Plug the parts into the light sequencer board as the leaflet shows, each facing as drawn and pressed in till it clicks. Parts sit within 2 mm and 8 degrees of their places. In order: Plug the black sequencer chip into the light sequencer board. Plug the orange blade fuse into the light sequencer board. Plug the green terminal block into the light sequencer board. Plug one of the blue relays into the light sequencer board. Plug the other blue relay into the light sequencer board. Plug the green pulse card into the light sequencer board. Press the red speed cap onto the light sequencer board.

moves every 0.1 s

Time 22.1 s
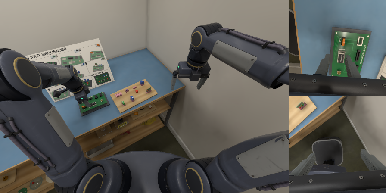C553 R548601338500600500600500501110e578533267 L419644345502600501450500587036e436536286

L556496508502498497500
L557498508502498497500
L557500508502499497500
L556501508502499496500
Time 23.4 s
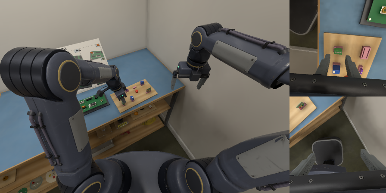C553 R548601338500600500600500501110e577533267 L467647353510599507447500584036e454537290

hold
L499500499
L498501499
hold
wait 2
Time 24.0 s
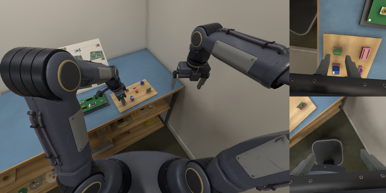C553 R548601338500600500600500501110e577533267 L466647353510599507447500584036e454537291

L500511499
L500523499
L500522499
L500512499
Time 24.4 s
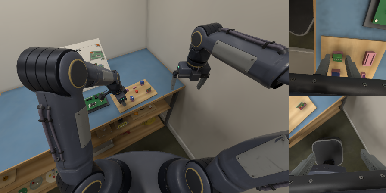C553 R548601338500600500600500501110e577533267 L466655353510599507447500585036e456539295

L500504499
hold
L499500499
hold
L499499499500500500464
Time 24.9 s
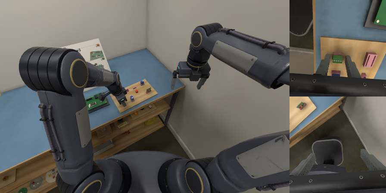C553 R548601338500600500600500501110e577533267 L466656353510599507447500585036e456540296

L500499499
hold
hold
hold
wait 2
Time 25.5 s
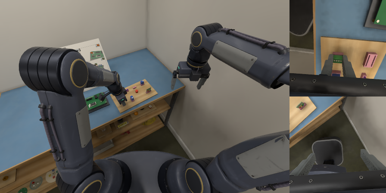C553 R548601338500600500600500501110e577533267 L466655353510599507447500585021e456540296

L500495499e495498498
L499489499e495496495
L499485500e497495492
L499484500500501500500
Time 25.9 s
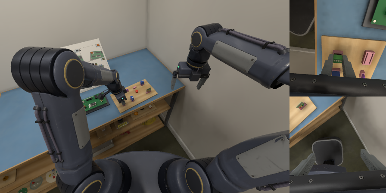C553 R548601338500600500600500501110e577533267 L466652353510599507447500585021e454539294

L492482499500506501500
L482481499500513501500
L468485499500522501500
L458490499500528502500
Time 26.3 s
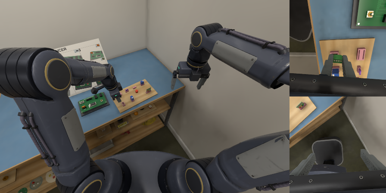C553 R548601338500600500600500501110e577533267 L459645353510599505463499593021e448537290

L454494499499531502500
L455496499499532502500
L458498499499532501500
L459499499500533501500
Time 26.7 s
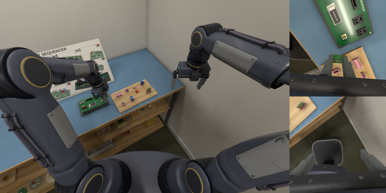C553 R548601338500600500600500501110e577533267 L440643353509600500508500600021e437538290

L458499499499533500500
L458499499499532500500
L458499500499532500500
L458499500499532499500
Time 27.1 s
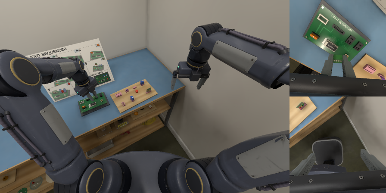C553 R548601338500600500600500501110e578533267 L422643353507600494554501584021e428541292

L456501499499531499500
L455502499499530498500
L463505499499524499500
L473508499500516499500
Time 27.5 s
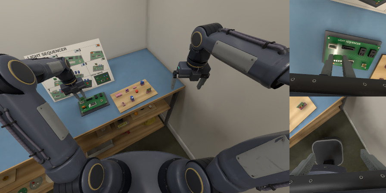C553 R548601338500600500600500501110e578533267 L404644353507599489583500555021e421546295

L486506499500508500500
hold
hold
hold
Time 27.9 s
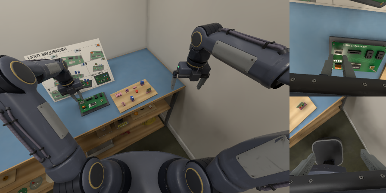C553 R548601338500600500600500501110e578533267 L401646353506599489587500549021e419547296

hold
hold
L501499500
hold
hold
L501499499
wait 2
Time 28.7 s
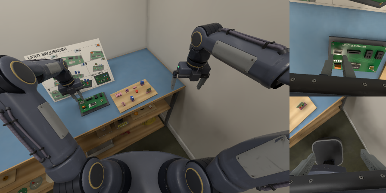C553 R548601338500600500600500501110e578533267 L401646353506599489587500549021e420547296

L500502499
L500505499
L500508499
L501508499501500500500
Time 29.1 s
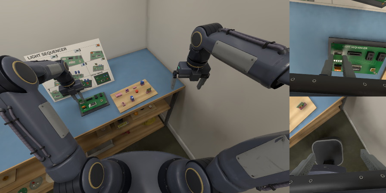C553 R548601338500600500600500501110e578533267 L401648353506599489587500549021e419548297

L501507499
L500506499
hold
hold
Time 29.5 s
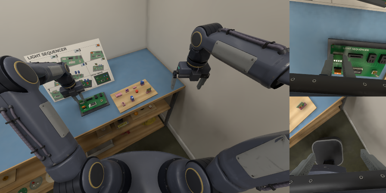C553 R548601338500600500600500501110e578533267 L401651353506599490587500549021e419548298

hold
L501503500
L501506500
L500507499
L500508499
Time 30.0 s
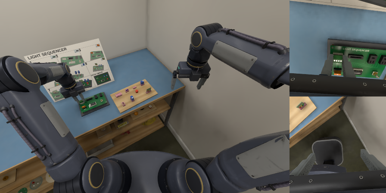C553 R548601338500600500600500501110e577533267 L401652353506599490587500549021e419549299

L500509499
L501507499
L501503499
L500498499
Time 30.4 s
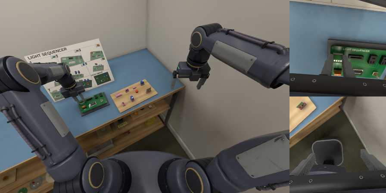C553 R548602339500600500600500501110e577533267 L401652353506599489587500549021e419549299

L500497499
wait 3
L501497499500500500510
L501497499500500500509
hold
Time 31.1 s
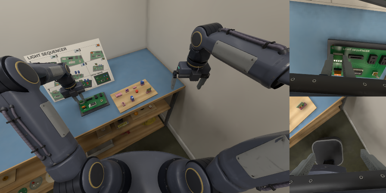C553 R548601338500600500600500501110e578533266 L401652353506599489587500549021e419549298

hold
hold
hold
hold
hold
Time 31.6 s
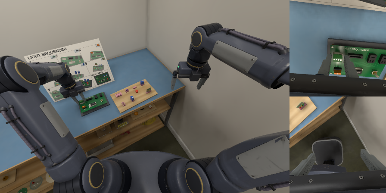C553 R548601338500600500600500501110e578533267 L401651353506599490587500549030e419549298

L500499500
L500493500
L502485499
L510481499
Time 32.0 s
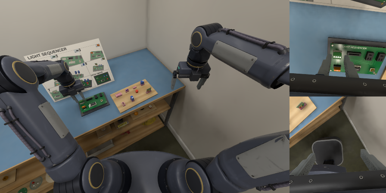C553 R548601338500600500600500501110e578533267 L402647353506599490587500549030e419548297

L521481501501500500500
L536486503501500501500
L548491504502499501500
L553496505502499501500
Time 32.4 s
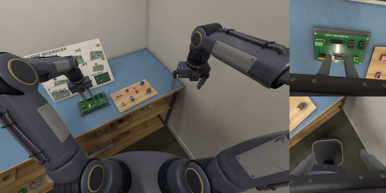C553 R548601338500600500600500501110e578533267 L418642355505600492587500550030e424543294

L554499505502499501500
L554500505502499501500
L554500505502499501500
L554500504502499501500
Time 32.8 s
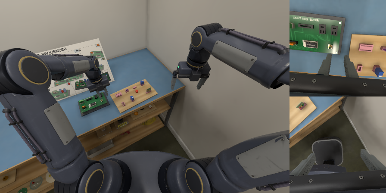C553 R548601338500600500600500501110e577533267 L441643358503600495586500551030e433541295

L553500504503499501500
L553500504503499501500
L553501505502498501500
L554502505502499501500
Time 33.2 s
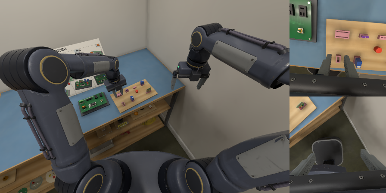C553 R548601338500600500600500501110e577533267 L464643360501600498585500553030e443541298

L552503505502499501500
L541506503
L529509502
L516507501501500500500
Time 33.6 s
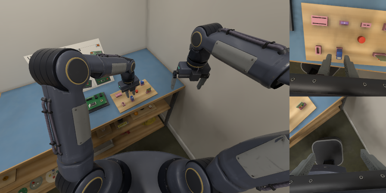C553 R547601338500600500600500501110e577533267 L479646361500600499584500553030e453544302

hold
hold
hold
hold
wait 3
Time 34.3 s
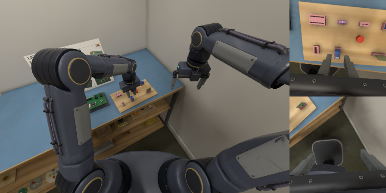C553 R548601338500600500600500501110e577533267 L480647362500600500584500554030e454544302

L499500499
hold
L499499499
hold
L500505499
L500517499
L499522499
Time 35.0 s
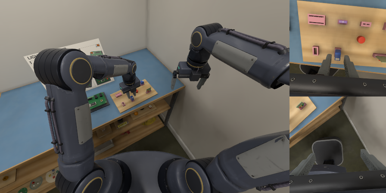C553 R548601338500600500600500501110e577533267 L480650362500600500584500553030e455545303

L499516499
L500509499
L500503499
hold
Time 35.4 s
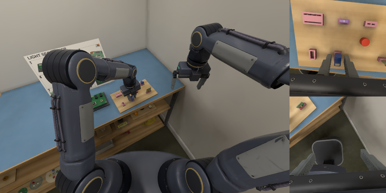C553 R548601338500600500600500501110e577533267 L480655361500600500584500553030e456547305

hold
L499499499500500500470
hold
hold
hold
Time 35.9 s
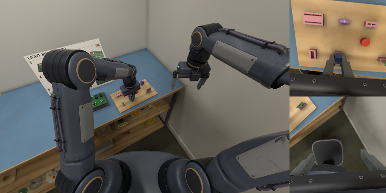C553 R548601338500600500600500501110e577533267 L480655361500600500584500554015e455547305

hold
hold
L500497499
L500492499
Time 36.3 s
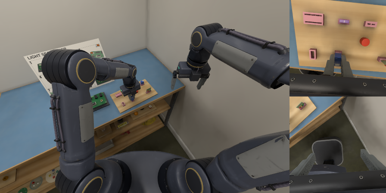C553 R548601338500600500600500501110e577533267 L480654361500600500584500553014e455547305

L500487499
L500484499
L495482500
L487480501
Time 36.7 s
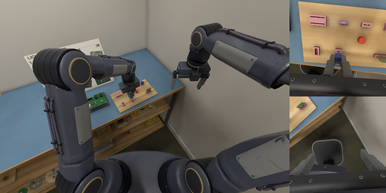C553 R547601338500600500600500501110e577533267 L478647362500600500585500553014e454544302

L474482503
L460486504500501500500
L451491505500502500500
L448495505500502500500
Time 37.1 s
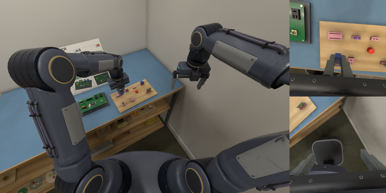C553 R548601338500600500600500501110e577533267 L462642364500600500586500552014e446542299

L448497506
L448498506500502500500
L448498506
L449500506
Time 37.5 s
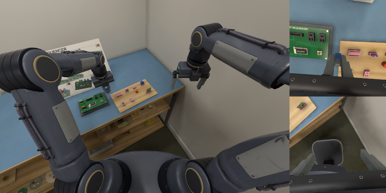C553 R548601338500600500600500501110e578533267 L440642367500600500587500550014e436543299

L456503505500501500500
L466507503
L479507502
hold
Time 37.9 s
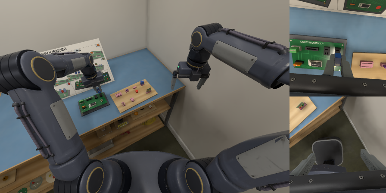C553 R548601338500600500600500501110e578533267 L427644368501600500587500549014e431546301

L498500499
hold
hold
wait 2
L502499500
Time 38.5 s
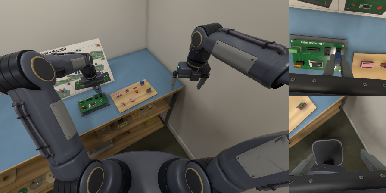C553 R548601338500600500600500501110e578533267 L427644368500600500587500549014e430546301

hold
hold
hold
L500504499
L500508498
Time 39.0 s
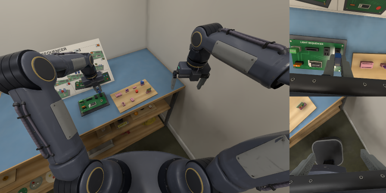C553 R548601338500600500600500501110e578533267 L427645368500600500587500549014e431546301

L500509498
L500508499501501500500
L500508500
L500506499
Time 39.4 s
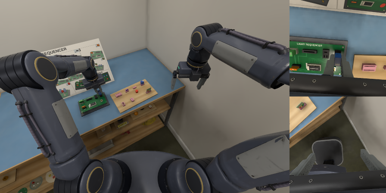C553 R548601338500600500600500501110e578533267 L427649368500600500587500549014e430547302

L500503499
hold
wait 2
L500504499
L500507499
